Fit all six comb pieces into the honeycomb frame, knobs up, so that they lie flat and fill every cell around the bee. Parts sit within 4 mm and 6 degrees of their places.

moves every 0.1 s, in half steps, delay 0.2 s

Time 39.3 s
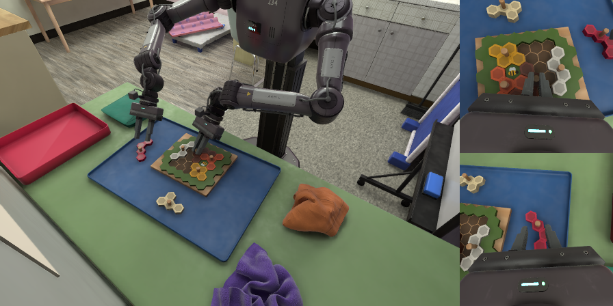C546 R416664423479575438405500532036e426596541 L468668411456578456430500571011e571610405

R492528478
R495522481501500502464
R495514488
R498504494500500500500
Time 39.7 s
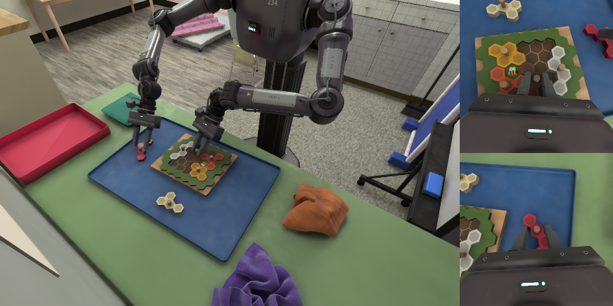C546 R414670418480576438405500531036e427598537 L468668411456578456430500571023e571610405

R502500499
hold
hold
hold
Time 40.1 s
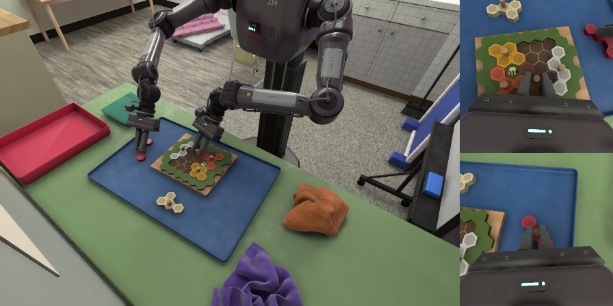C546 R413671416480576438405500531012e428599534 L468668411456578456430500571023e571610405

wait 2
L501488502
L502474499
R501492502 L501460492500502500500
R501482502 L500454482500504500513
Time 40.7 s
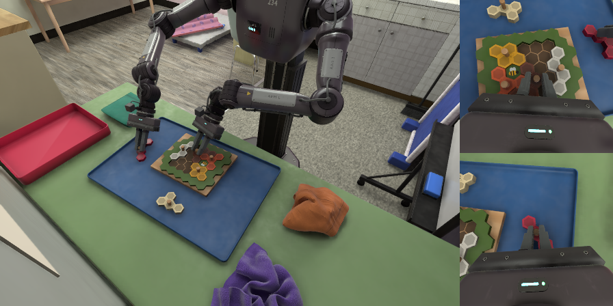C546 R413671417480576438405500531011e428599534 L468667411456578456430500571023e571610405

R504462499 L494460461498508501500
R510448500 L490474438497512503500
R523446497500504500500 L488484416498516504500
R540452493500506500500 L485490403498518504500
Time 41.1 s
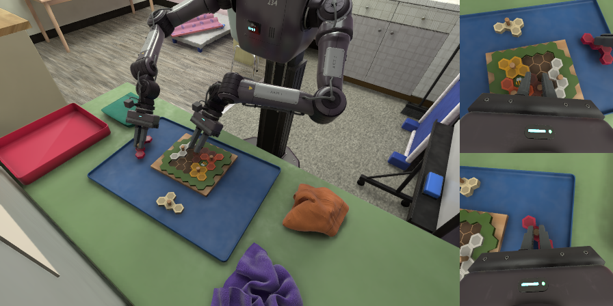C546 R414666417480576438405500531011e427598535 L467658404453578458433501575023e572609404

R565466488500508500500 L483496397498518504500
R581484485501512502500 L483504397497520505500
R593494483501514502500 L486512398497520505500
R600498483500516500500 L486518405497518505500
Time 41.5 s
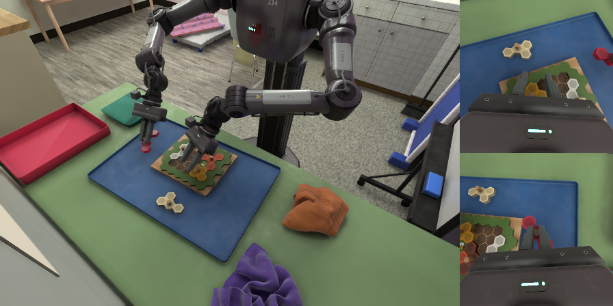C546 R424657414476576439407500536011e427597534 L462657383446576463444500583036e577600398

R603498483500516500500 L488518422498514504500
R598498484500514500500 L491516445500512503500
R587500486500512500500 L495508468
R574500489500512500500 L499502486498502501500
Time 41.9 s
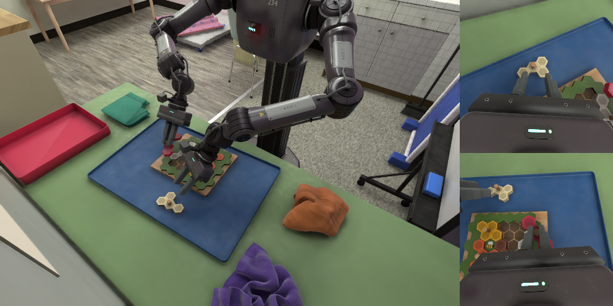C546 R446657410469576442412500547011e431603523 L459661364440574470455500589036e576597397

R556504493500508500500
R536510496500506500500
R518516500
R508516501
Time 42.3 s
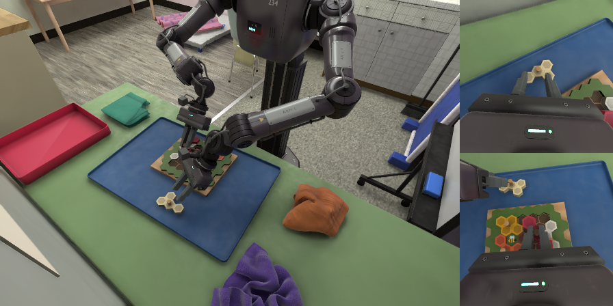C546 R460658407465576445415500553011e439609512 L458662361438573471457500590036e575597397

R501516502
R498514501
R500510503
R501506502
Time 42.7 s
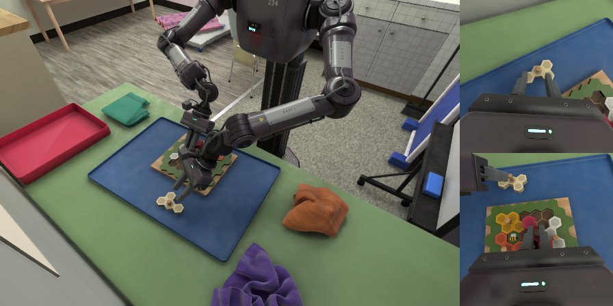C546 R461662407464576445416499554011e440610511 L458662361438573470457500590036e575597397

hold
R501500502
L501498502
hold
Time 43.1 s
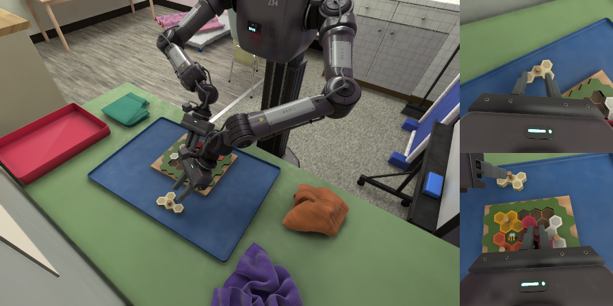C546 R462663406464576445416500554011e439609511 L458662361438573470457500590036e575597397

hold
hold
R500498503
R498498504 L500498503
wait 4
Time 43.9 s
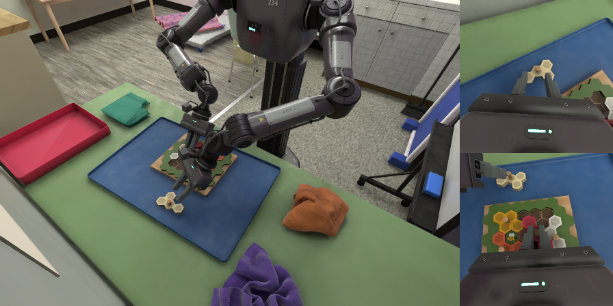C546 R461663407464576445416500554011e439609511 L458662361438573470457500590036e574597397

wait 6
R500502503499500498500
R500506503
R500508503
R500508503
R500510503
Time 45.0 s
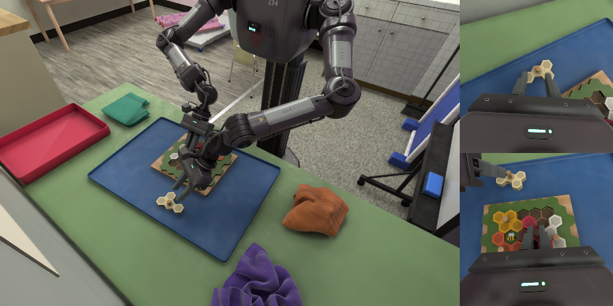C546 R461664407465576445416500554011e439609511 L458662361438573470457500590036e574597397

R501510502
R501508502
R500508503
R500506503
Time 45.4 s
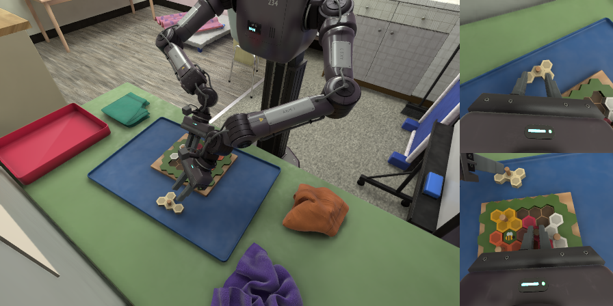C546 R461667407465576445416500554011e438609511 L458662361438573470457500590036e574597397

hold
hold
R500500503502500499512 L496504501
L489510499
R501500502500500500500 L479522497
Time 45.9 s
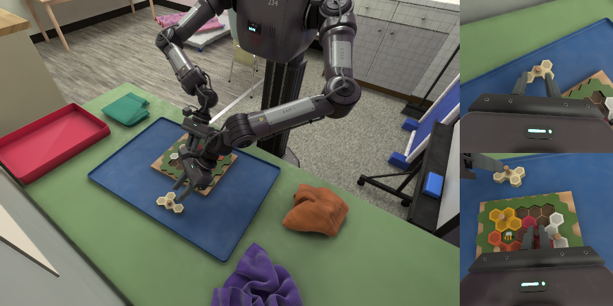C546 R461668407465575445416500554011e438608511 L458662361438573470457500590036e574597397

L472530494
L472530494500502500500
R500498503 L476522493500502500464
L486512496
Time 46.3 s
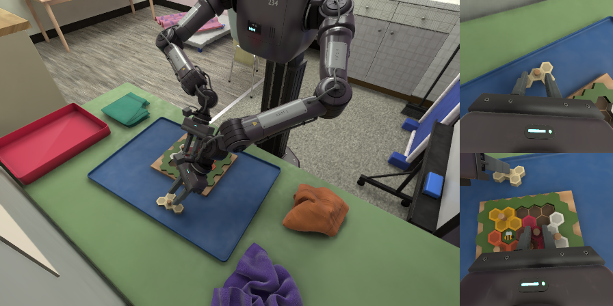C546 R461668407465576445416500554023e438609511 L454667359438573471457500590036e569598399

L494504499
hold
hold
hold
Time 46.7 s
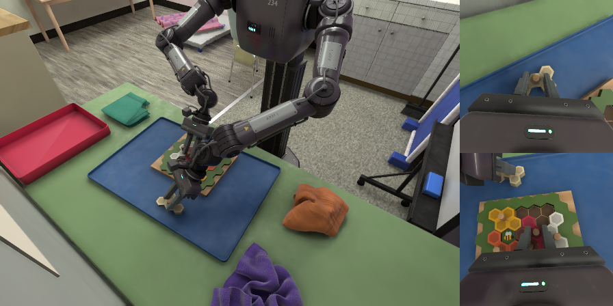C546 R461668407465576445416500554023e438609511 L450671358438573471458500591023e563599401

hold
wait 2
R501488502 L501492502
R501474504 L501484502
R498460510 L501464504
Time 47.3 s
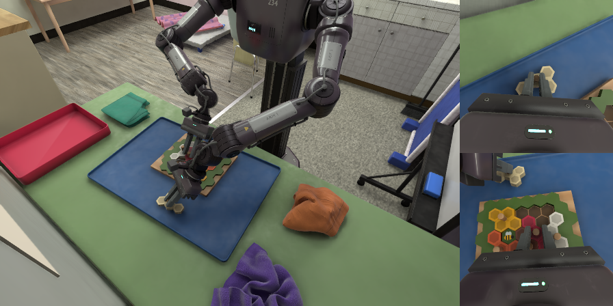C546 R461668407465576445416500554023e438609511 L450671358438573471458500591011e563599401

R491454520500500500513 L502448512
R479460541 L503444523500502500500
R467472561 L503452542500504500500
R458478578 L505468566500504500500
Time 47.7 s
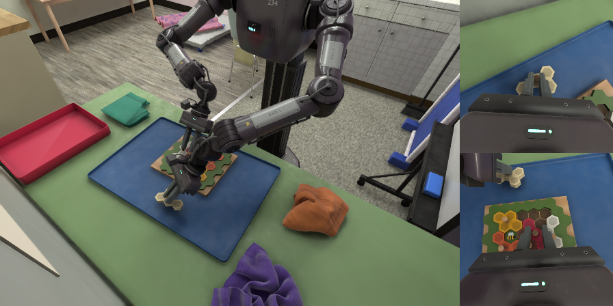C546 R460660409465576445416500554023e438609513 L450664359438573471457500591011e565597399

R452478589 L508482585500506500500
R450478593502500499500 L508494595500508500500
R451478595 L508498597500508500500
R451478592 L507500590500508500500
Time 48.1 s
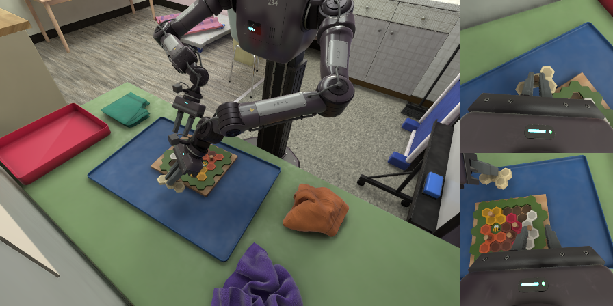C546 R452655425465576445416500554036e432607529 L451657372437573473461500592011e571596397

R453480585 L507500575500506500500
R462484570 L506506555501504502500
R474488553 L504514536501504502500
R484492531 L502516519
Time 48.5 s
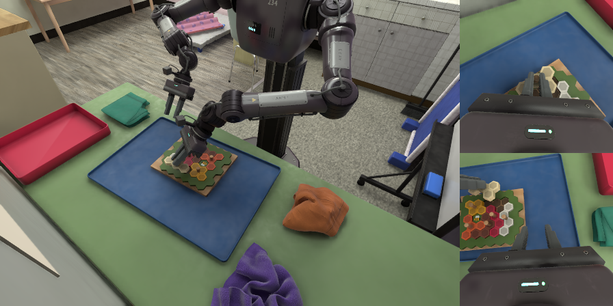C546 R441650445465576445416501554036e428596552 L453657391436573476466500594011e574598398

R493496514 L502516506
R498498504 L503516500
L503516500
L503510503
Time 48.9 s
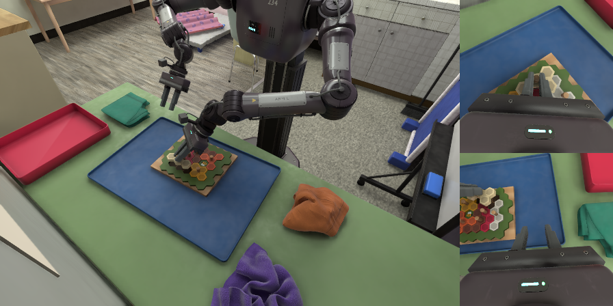C546 R437649453465576445416501554036e428589562 L453660396435573478467500594011e574600399

L503506503
L503502500
hold
hold
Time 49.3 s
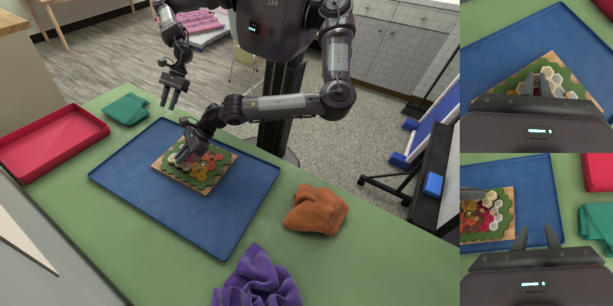C546 R437649453465576445416501554036e428589562 L453663396435573478467500594011e574601399

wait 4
R503498500 L502498499
hold
R503498500 L503498500
hold
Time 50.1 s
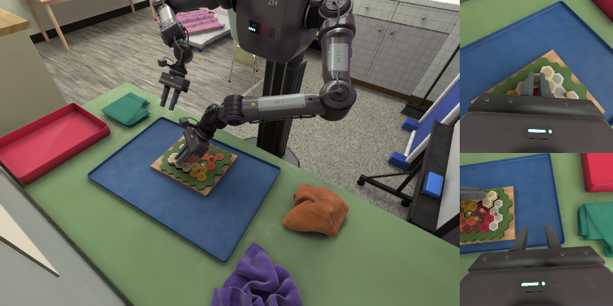C546 R437649453465576445416501554036e428589562 L453664396435573478467500594011e574601399

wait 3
L502500499499500498500
L502504499
L501508502
L503510503
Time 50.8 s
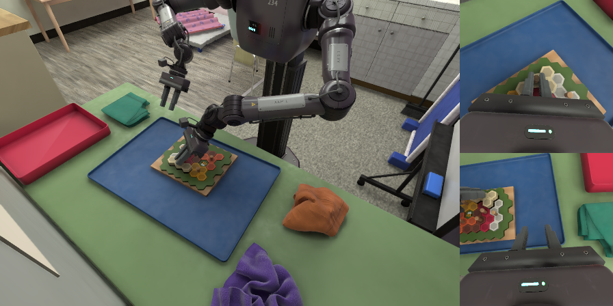C546 R437649453465576445416501554036e428589562 L453664396436573478467500594011e574601399

L503510500
L503510500
L503508503
L503510500
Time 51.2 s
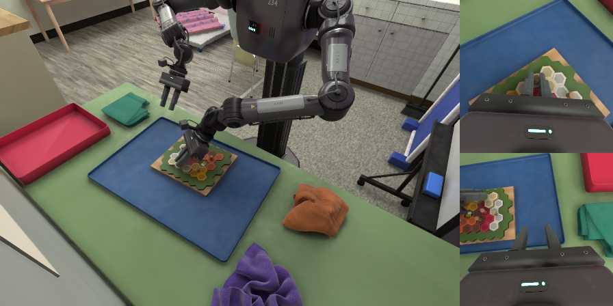C546 R437649453465576445416501554036e428589562 L453666396435573477467500594011e574602400

L503506500
hold
hold
L501500502500500500512
hold
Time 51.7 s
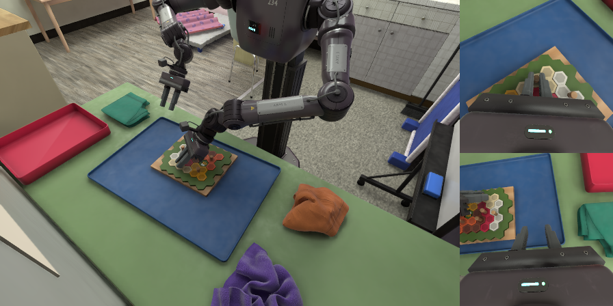C546 R437649453465576445416501554036e428589562 L453668396436573477467500594011e574602400

hold
hold
L503498500
R503498500 L503498500
L503492500
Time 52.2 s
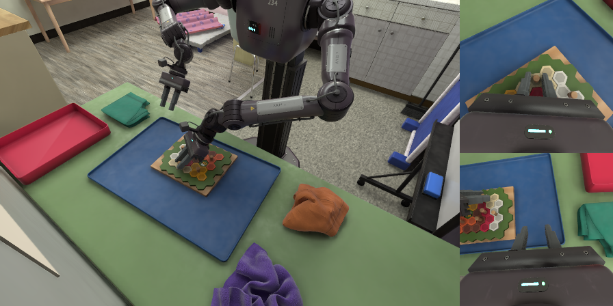C546 R437649453465576445416501554036e428589562 L453668396436573477467500594023e574602400

L503480500
L504464502
L511448507500498500500
L526440512500494500513
L542444522500490500500
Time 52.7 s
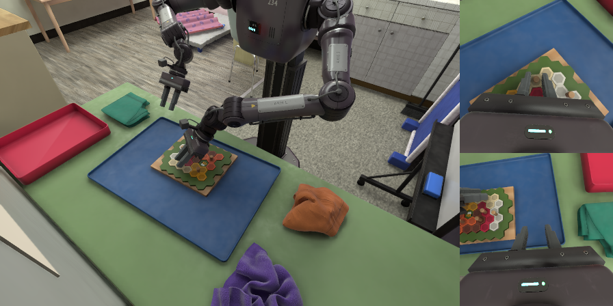C546 R437649453465576445416501554036e428589562 L454664396436573478467500595023e574601399

L557448528500488500540
L566446533500486500534
L564448533500484500500
L553458529500486500500
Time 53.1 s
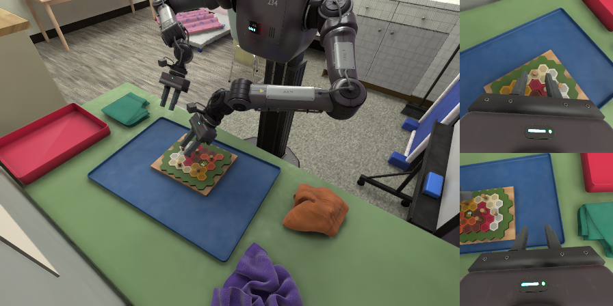C546 R437649453465576445416501554036e428589562 L462652400437573473461500592044e581598397

L538470521500492500500
L522484511500496500500
L509492505
hold
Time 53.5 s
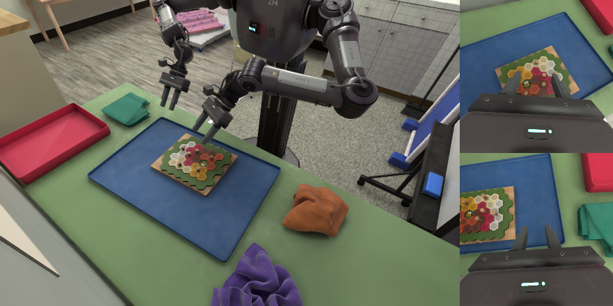C546 R437649453465576445416501554036e428589562 L474642406440573467453500588064e586597397

hold
hold
hold
hold
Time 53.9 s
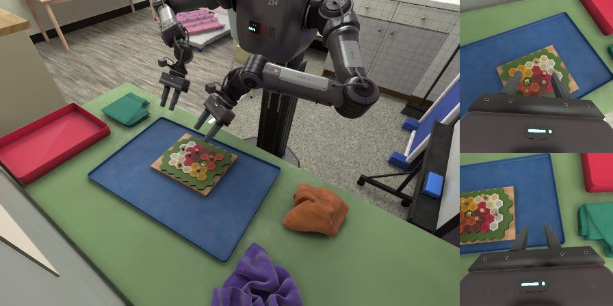C546 R437649453465576445416501554036e428589562 L475642407440573467452500588064e586597397

hold
hold
hold
hold
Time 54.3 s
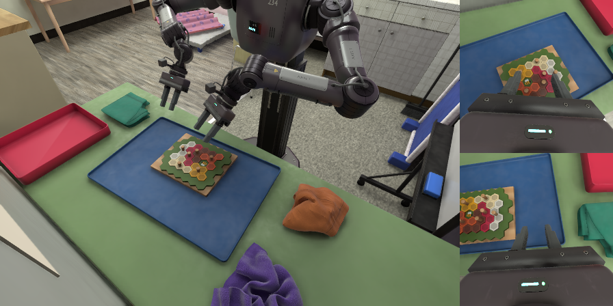C546 R437649453465576445416501554036e428589562 L474642407440573467452500588064e586597397

hold
hold
hold
hold
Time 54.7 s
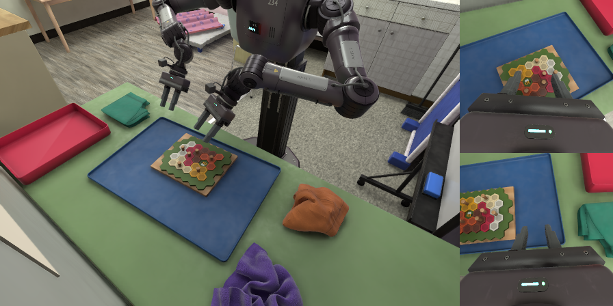C546 R437649453465576445416501554036e428589562 L474642407440573467452500588064e586597397

done
